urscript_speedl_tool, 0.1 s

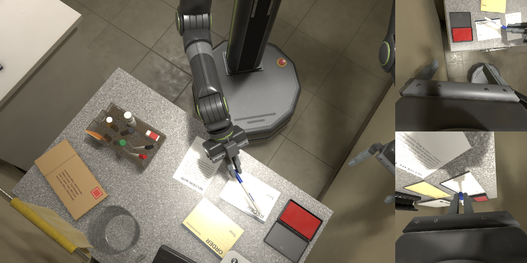R 108 1041 217, 32 72 -62, 87 4 50, 10. L 417 888 163, -35 92 -16, -68 -14 72, 110. Camera 1106, 0 95 31, 100 0 0

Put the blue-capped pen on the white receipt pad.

speedl(in_tool([0.011, 0.043, 0.039, -0.04, -0.04, 0.14]), a=5) # right
rq_move(238) # right
speedl(in_tool([0.000, 0.000, 0.000, 0.00, 0.00, 0.00]), a=5) # left
rq_move(0) # left
